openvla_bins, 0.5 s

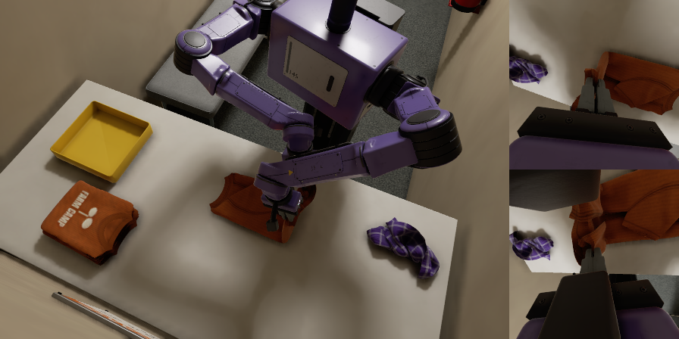R 144 37 1026, 16 68 72, -88 -23 41, 3. L 96 128 978, 26 51 82, -88 -22 42, 8. Base. Camera 1093, 2 -49 -87

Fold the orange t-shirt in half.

142 132 126 127 123 118 3 146 133 126 128 123 118 19 128 128 119
